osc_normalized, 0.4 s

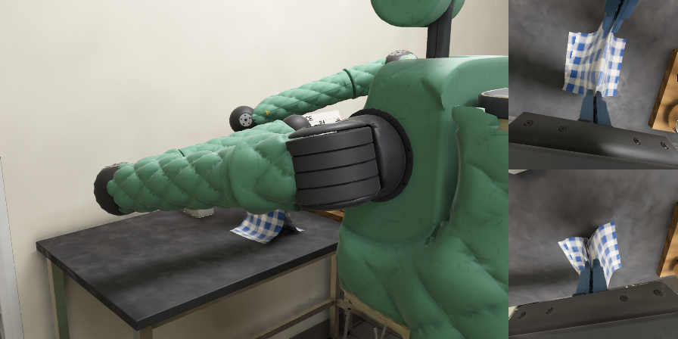R 731 -145 115, -23 0 -97, 0 -100 0, 2. L 610 -144 115, 25 0 -97, 1 -100 0, 3. Base. Camera -460 851 583, 74 -62 -25, -64 -77 -1

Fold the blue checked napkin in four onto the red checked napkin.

[-0.034, -0.123, 0.500, -0.001, 0.009, 0.017, 1.00, -0.034, -0.123, 0.506, 0.000, 0.000, 0.000, 0.99, 0.000, 0.000, 0.000]
